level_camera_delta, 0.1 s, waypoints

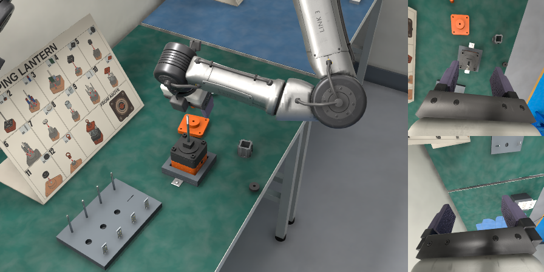R -447 686 725, 0 100 0, 88 0 -47, 94. L -32 827 949, 18 91 37, 90 0 -44, 64. Base. Camera 1046, -1 70 71, 100 1 0

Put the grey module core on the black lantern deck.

R501501501500500500500 L532504510501502499488 B499500500
